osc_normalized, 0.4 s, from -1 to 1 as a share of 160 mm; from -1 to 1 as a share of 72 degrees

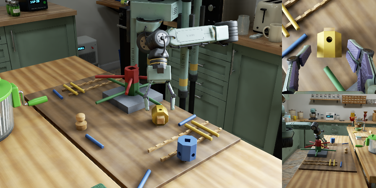R 656 201 67, 48 22 -85, 41 -91 0, 78. Base. Camera 1665 547 621, -84 -35 -43, -38 92 -1

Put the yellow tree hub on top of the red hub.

[0.051, 0.023, -0.102, 0.000, 0.000, 0.000, -0.31, 0.000, 0.000, 0.000]
